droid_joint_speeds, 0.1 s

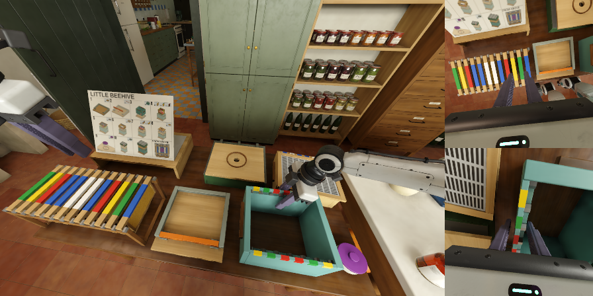R joints 76 58 -100 107 85 -59 -33, 426 -218 107, 4 26 -97, -99 15 0, 40. L joints 132 75 -106 117 -75 97 33, 398 341 407, 20 -3 -98, -16 -99 0, 25. Torso joints 379. Base. Camera 152 0 652, 72 0 -70, 0 -100 0

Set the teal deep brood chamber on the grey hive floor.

[-0.01, -0.01, 0.00, -0.01, -0.01, 0.01, 0.00, 0.69, 0.00, 0.00, 0.00, 0.00, 0.00, 0.00, 0.00, 0.80, 0.000, 0.000, 0.000, 0.00]
